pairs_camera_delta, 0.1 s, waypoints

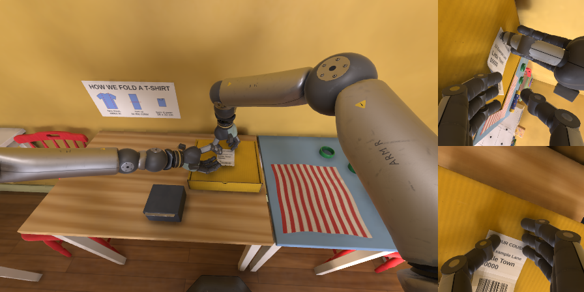R 29 0 753, 3 56 83, 92 -34 20, 29, tips 0 -24 145, 23 22 147, 0 23 146, -23 23 147. L -9 45 661, 83 0 55, 32 -82 -47, 30, tips 0 23 145, 23 -21 146, 0 -25 147, -23 -21 147. Base. Head 2 46. Camera 633, 0 -69 -72

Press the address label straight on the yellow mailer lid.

R: position x=+2 y=+3 z=+3 rotation rx=+0.2 ry=-0.1 rz=+0.2 grip=+2 thumb thumb_x=+0 thumb_y=-3 thumb_z=+1 index index_x=+0 index_y=+1 index_z=+1 middle middle_x=+0 middle_y=+0 middle_z=+0 ring ring_x=+0 ring_y=+0 ring_z=-1 | L: position x=-2 y=+3 z=-3 grip=-4 thumb thumb_x=+0 thumb_y=+0 thumb_z=+0 index index_x=+0 index_y=+0 index_z=+0 middle middle_x=+0 middle_y=+3 middle_z=-1 ring ring_x=+0 ring_y=+0 ring_z=+0 | base forward=+0 left=+0 turn_left=+0.0 | head pan=-0.9 tilt=+0.8
